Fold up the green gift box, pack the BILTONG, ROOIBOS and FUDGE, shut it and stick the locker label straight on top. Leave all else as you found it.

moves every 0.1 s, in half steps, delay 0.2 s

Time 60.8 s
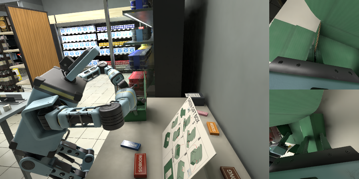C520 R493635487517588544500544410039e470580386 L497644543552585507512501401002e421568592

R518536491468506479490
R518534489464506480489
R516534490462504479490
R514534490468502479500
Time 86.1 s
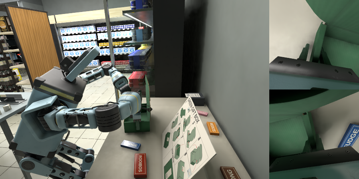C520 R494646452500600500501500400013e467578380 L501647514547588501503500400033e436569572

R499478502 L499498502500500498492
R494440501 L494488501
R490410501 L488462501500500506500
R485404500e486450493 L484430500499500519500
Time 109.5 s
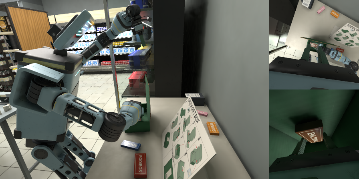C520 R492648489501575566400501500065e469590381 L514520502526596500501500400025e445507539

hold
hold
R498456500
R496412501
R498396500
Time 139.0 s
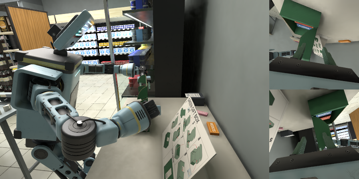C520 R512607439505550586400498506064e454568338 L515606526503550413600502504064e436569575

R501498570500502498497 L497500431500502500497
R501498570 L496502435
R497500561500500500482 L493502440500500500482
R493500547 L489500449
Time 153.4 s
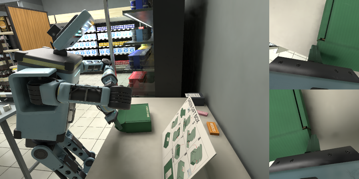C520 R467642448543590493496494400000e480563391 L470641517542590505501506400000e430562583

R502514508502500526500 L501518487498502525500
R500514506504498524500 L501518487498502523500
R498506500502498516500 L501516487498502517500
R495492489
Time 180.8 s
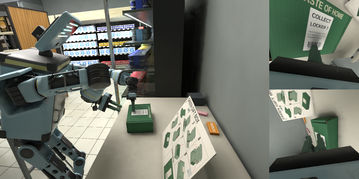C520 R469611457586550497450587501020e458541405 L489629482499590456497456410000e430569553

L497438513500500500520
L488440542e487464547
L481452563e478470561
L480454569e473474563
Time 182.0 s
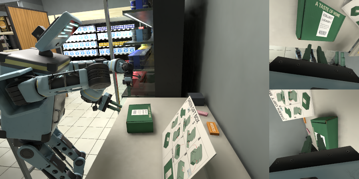C520 R469611457586550497450586501020e458541405 L482607504499590456497456410020e421558574

hold
hold
hold
hold
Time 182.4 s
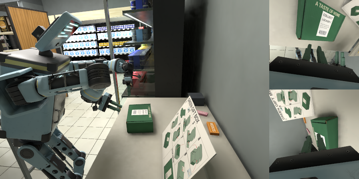C520 R469611457586550497450586501020e458541405 L482607504499590456497456410020e421558574

hold
hold
hold
hold
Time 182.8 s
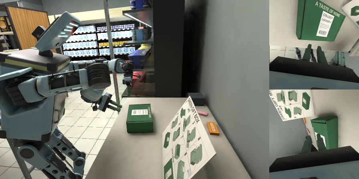C520 R469611457586550497450586501020e458541405 L482607504499590456497456410020e421558574

done
